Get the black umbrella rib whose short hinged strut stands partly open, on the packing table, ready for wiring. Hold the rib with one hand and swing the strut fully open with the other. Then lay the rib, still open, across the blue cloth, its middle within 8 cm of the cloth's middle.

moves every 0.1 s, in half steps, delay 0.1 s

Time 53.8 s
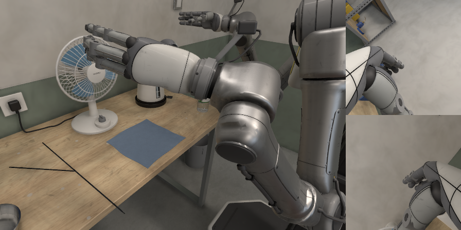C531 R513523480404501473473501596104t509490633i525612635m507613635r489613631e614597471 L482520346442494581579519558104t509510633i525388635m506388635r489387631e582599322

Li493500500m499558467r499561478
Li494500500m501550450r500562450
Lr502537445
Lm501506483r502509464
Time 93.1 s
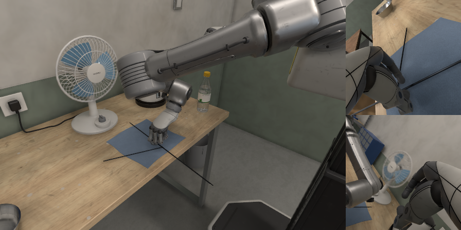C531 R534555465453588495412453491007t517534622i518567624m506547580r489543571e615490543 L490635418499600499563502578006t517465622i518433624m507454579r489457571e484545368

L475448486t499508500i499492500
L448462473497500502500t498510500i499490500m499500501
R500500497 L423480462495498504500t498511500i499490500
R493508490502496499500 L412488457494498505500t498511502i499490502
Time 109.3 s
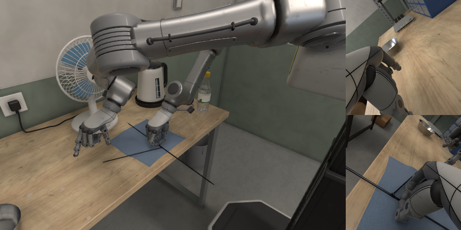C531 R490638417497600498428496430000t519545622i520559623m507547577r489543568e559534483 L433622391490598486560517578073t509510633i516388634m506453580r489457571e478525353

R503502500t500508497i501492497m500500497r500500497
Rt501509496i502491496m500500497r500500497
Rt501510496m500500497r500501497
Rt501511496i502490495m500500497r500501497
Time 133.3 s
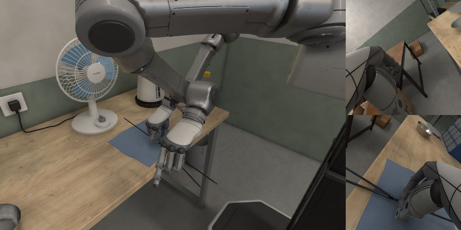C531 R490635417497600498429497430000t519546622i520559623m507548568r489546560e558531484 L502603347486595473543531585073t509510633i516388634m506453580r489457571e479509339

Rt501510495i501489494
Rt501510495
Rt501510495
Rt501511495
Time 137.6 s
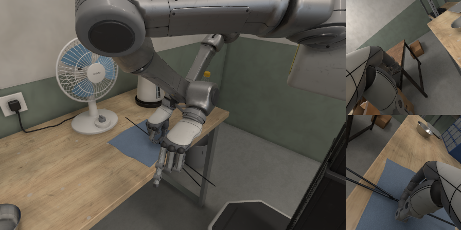C531 R490635417497600498429497430000t519545622i519559624m507548568r489546560e558531484 L502603347486595473543531585073t509510633i516388634m506453580r489457571e479509339

Rt499511495
Rt499511495
Rt499511495
R501496502t499511495
R494496512500506500500t499511495
R484494526500510500500t499511495
R478494538500514500500t498511495
R474496543500516500500t498511495
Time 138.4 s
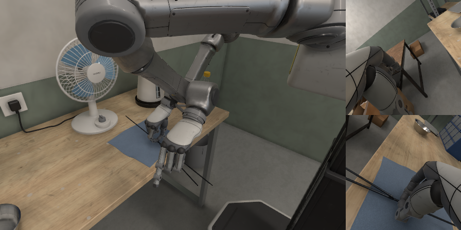C531 R488634420498600498426497433000t519545622i519559624m507548568r489546560e558530484 L502603347486595473543531585073t509510633i516388634m506453580r489457571e479509339

R473496544501516502500t498511495
R475498540501514502500t498511495
R481506531498510501500t498511495
R490512520498506501500t498511495
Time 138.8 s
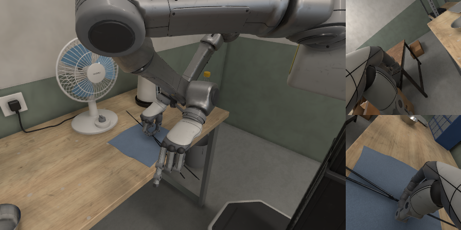C531 R481634429497600498419497442000t519545622i519559624m507548568r489546560e559530486 L502603347486595473543531585073t509510633i516388634m506453580r489457571e479509339

R497514510501504502500t498511495
R500512503t498511495
Rt498511495
Rt498511495
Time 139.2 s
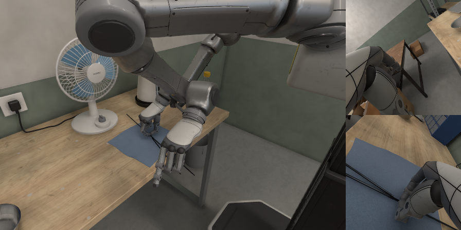C531 R480637432497600498417496444000t519545622i519559624m507548568r489546560e560534485 L502603347486595473543531585073t509510633i516388634m506453580r489457571e479509339

Rt498511495
Rt498511495
Rt498511495
Rt498511495
Rt498511495
Rt498511495
Rt498511495
Rt498511495
Rt498511495
Rt498511495
Rt497511495
Rt497511495
Rt497511495i502488493
Rt497511495
Rt497511495
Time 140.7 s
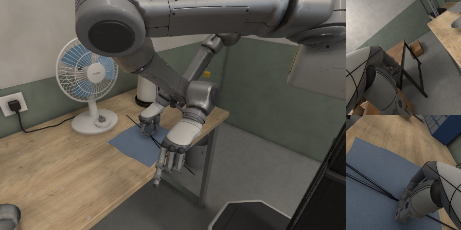C531 R479637432497600498417496444000t519545622i519559624m507548568r489546560e560534485 L502603347486595473543531585073t509510633i516388634m506453580r489457571e479509339

Rt497511495
Rt497511495
Rt497511495
Rt497511495
Rt497511495
Rt497511495
Rt497511495
Rt497511495
Rt497511495
Rt497511495
Rt497511495
Rt497511495
Rt497511495
Rt497511495
Rt497511495
Rt496511495
Rt496511495
Rt496511495
Rt496511495
Rt496511495
Rt496511495
Rt496511495
Rt496511495
Rt496511495
Rt496511495
Rt496511495
Rt496511495
Rt496511495
Rt496511495
Rt496511495
Rt496509496i502490495
Rt499503498i501496498
Rt500499500i500501500
hold
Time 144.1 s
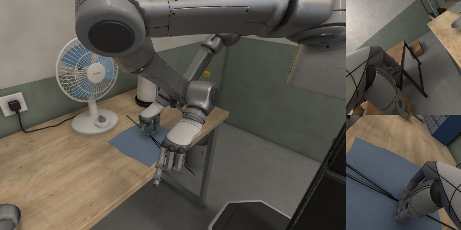C531 R479637432497600498417496444000t519545622i519559624m507548568r489546560e560534485 L502603347486595473543531585073t509510633i516388634m506453580r489457571e479509339

Rt500499500i500502500
Rt499495500i499504500m500499505r500498504
Rt499492500i499507500m500498508r500499506
Rt499490500i499508500m500499509r500499506
Ri499505500r500499506
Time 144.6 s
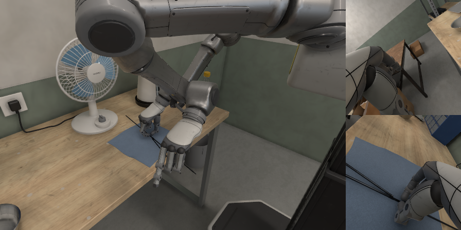C531 R479637432497600498417496444000t518540622i519564624m507547572r489545564e560534485 L502603347486595473543531585073t509510633i516388634m506453580r489457571e479509339

Ri500501500m500501504r500499505
hold
R506482501m500500502
R507464500
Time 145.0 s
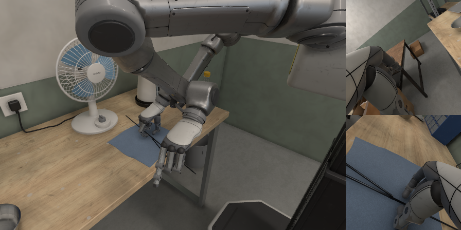C531 R479637432497600498417496444008t517534622i518568624m507547579r489544571e560534485 L502603347486595473543531585073t509510633i516388634m506453580r489457571e479509339

R517444500
R532428497m500500501
R545416497e495410531
R551412495
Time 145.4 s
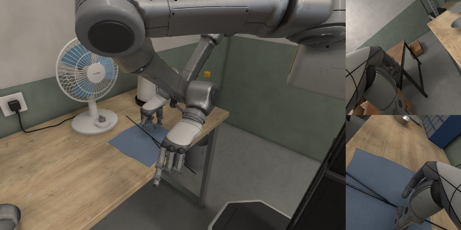C531 R483626432496600498417496445007t517533622i518568624m507547580r489544571e559523491 L502603347486595473543531585073t509510633i516388634m506453580r489457571e479509339

R551414495
R546418496
R536436496
R526458498
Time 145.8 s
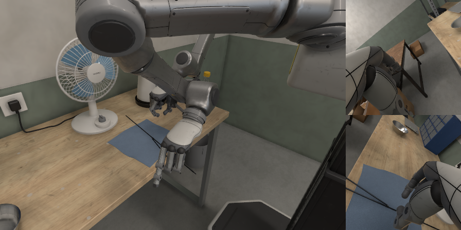C531 R493608431496600498417495445007t517533622i518568624m507547580r489544571e560503497 L502603347486595473543531585073t509510633i516388634m506453580r489457571e479509339

R516478498
hold
hold
hold
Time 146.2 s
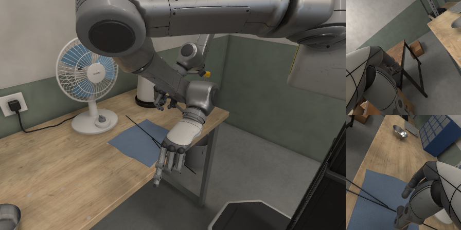C531 R496602430496600498417496444007t517533622i518568624m507547580r489544571e561497498 L502603347486595473543531585073t509510633i516388634m506453580r489457571e479509339

hold
hold
hold
hold
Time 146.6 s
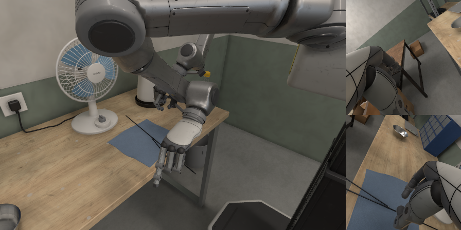C531 R496602430497600498417496444007t517533622i518568624m507547580r489544571e561496498 L502603347486595473543531585073t509510633i516388634m506453580r489457571e479509339

hold
hold
hold
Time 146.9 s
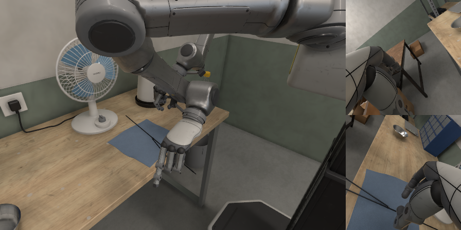C531 R496602430497600498417496444007t517533622i518568624m507547580r489544571e561496498 L502603347486595473543531585073t509510633i516388634m506453580r489457571e479509339

hold
hold
hold
hold
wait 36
done
